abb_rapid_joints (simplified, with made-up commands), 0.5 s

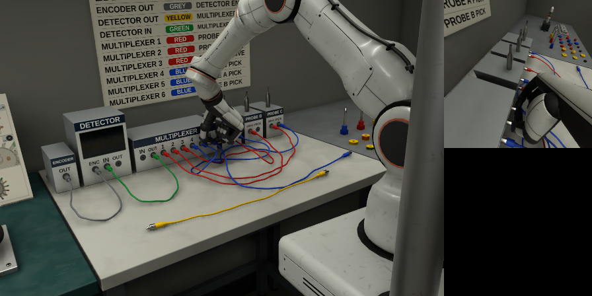R joints -5 48 75 -51 54 113, 826 -21 38, 36 22 -91, 1 -97 -23, 0, tips 21 52 154, 27 77 158, 10 64 89, -14 61 80, -31 59 73. Torso joints 542. Base. Camera -313 539 482, 83 -43 -34, -47 -88 -4
MoveAbsJ [-4.8,47.9,75.3,-51.4,54.2,112.5], v10, fine, tool0;
g_MoveTo 0.0;
Set_thumb [21.4,51.6,154.3];
Set_index [26.9,76.8,157.7];
Set_middle [9.6,64.1,89.1];
Set_ring [-14.3,61.2,79.7];
Set_little [-31.2,59.4,72.5];
Set_torso [542.1];
Set_base [0.0,0.0,0.0];

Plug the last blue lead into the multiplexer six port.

MoveAbsJ [-4.9,48.3,74.4,-51.4,54.4,112.2], v10, fine, tool0;
g_MoveTo 0.5;
Set_thumb [22.0,51.0,154.3];
Set_index [26.5,76.9,157.8];
Set_middle [9.6,64.0,88.7];
Set_ring [-14.4,61.1,79.1];
Set_little [-30.2,58.8,72.7];
Set_base [0.2,-0.1,0.0];
